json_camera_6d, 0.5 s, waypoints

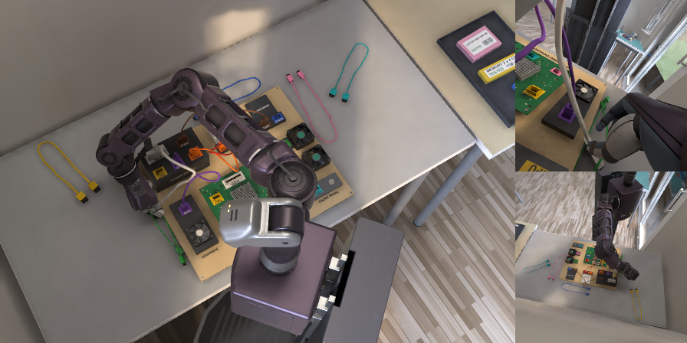R -255 75 1598, 16 28 95, 44 84 -32, 9, tips 13 24 105, 13 54 105, 5 37 62, -8 34 55, -18 33 50. Base. Camera 1583, 3 -40 -92
{"arm": {"position": [-0.255, 0.075, 1.598], "rotation": [0.882, -0.472, -0.014, 0.442, 0.837, -0.323], "gripper": 0.009, "thumb": [0.013, 0.024, 0.105], "index": [0.013, 0.054, 0.105], "middle": [0.005, 0.037, 0.062], "ring": [-0.008, 0.034, 0.055], "little": [-0.018, 0.033, 0.050]}, "base": [0.000, 0.000, 0.000]}

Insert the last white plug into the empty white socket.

{"arm": {"position": [-0.257, 0.087, 1.627], "rotation": [0.882, -0.472, -0.014, 0.442, 0.837, -0.323], "gripper": 0.009, "thumb": [0.013, 0.024, 0.105], "index": [0.012, 0.055, 0.105], "middle": [0.005, 0.036, 0.063], "ring": [-0.008, 0.034, 0.055], "little": [-0.018, 0.033, 0.050]}, "base": [0.000, 0.000, 0.000]}
